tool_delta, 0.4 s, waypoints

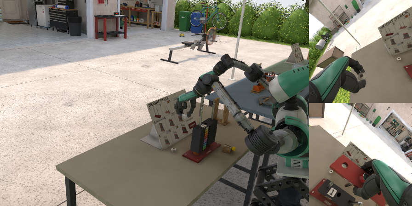R 312 527 1542, -2 100 -2, -82 0 57, 44, tips 16 16 124, 21 78 125, 4 73 125, -12 75 121, -28 76 109. L 177 545 1252, 0 100 0, 91 0 -42, 20, tips 15 -30 124, 24 -64 126, 6 -65 125, -10 -43 56, -22 -42 51. Base. Camera 907, 2 37 93, 100 -5 0

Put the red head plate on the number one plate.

R498471515500500500485t500531492i500484498m500492498r500496499l501497500 L501501498499500500486t501490497i500504498m500506498r500500500l501501501 B500499500
